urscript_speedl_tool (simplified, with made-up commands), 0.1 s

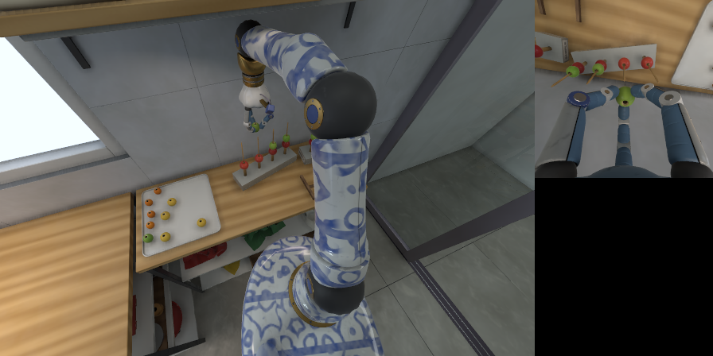R -38 436 535, 0 100 0, -100 0 -1, 23, tips 0 -16 146, 17 10 146, -19 11 146. Base. Camera 698, 0 81 58, 100 0 0

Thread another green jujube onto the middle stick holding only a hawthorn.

speedl(in_tool([0.019, -0.027, 0.051, -0.08, -0.09, 0.00]), a=5)
rq_move(241)
set_thumb([0.000, 0.000, 0.000])
set_index([0.000, 0.000, 0.000])
set_middle([0.000, 0.000, 0.000])
set_base([0.000, 0.000, 0.00])
